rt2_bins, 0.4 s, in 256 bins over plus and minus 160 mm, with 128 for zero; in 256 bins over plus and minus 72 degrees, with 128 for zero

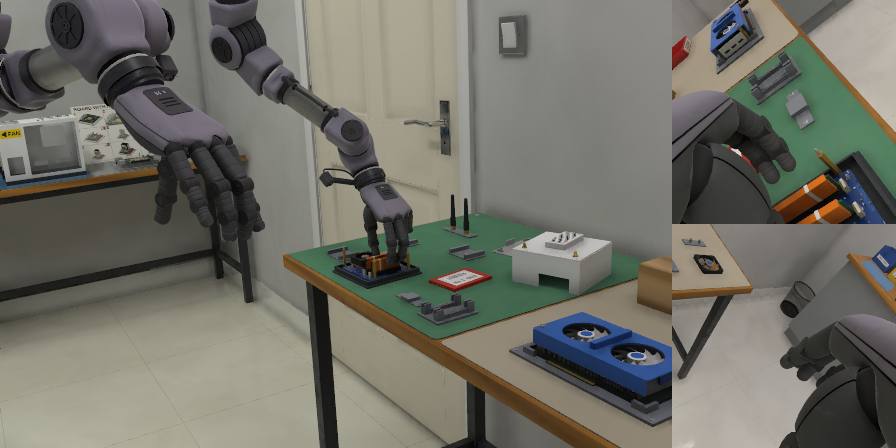R 400 -300 303, 0 0 -100, 100 0 0, 96, tips 15 -12 123, 26 105 124, 5 106 125, -16 106 122, -40 102 103. L 247 342 51, 0 0 -100, -89 45 0, 43, tips 15 -17 125, 23 -76 125, 5 -75 125, -11 -40 66, -27 -38 60. Base. Camera 893 -809 475, -53 81 -26, 84 53 -7

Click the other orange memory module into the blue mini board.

0 128 128 128 128 128 128 0 128 128 128 128 128 128 128 128 128 128 128 128 128 128 128 127 129 133 128 128 128 147 128 128 128 128 128 128 128 128 128 128 128 128 128 128 128 128 128 128
